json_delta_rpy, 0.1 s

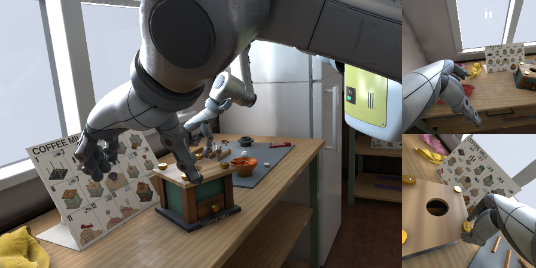R 532 -250 156, -1 0 -100, 100 -7 -1, 18, tips 15 27 134, 16 74 135, 6 47 80, -11 43 71. L 582 419 342, -9 -50 -86, -94 33 -10, 104, tips 9 10 133, 25 -112 135, 6 -113 135, -11 -113 131. Base. Camera 514 845 473, 0 -97 -23, -100 2 -8

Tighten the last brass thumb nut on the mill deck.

{"right": {"grip": 0.12, "index": {"index_x": -0.2, "index_y": -1.2, "index_z": 0.1}}}
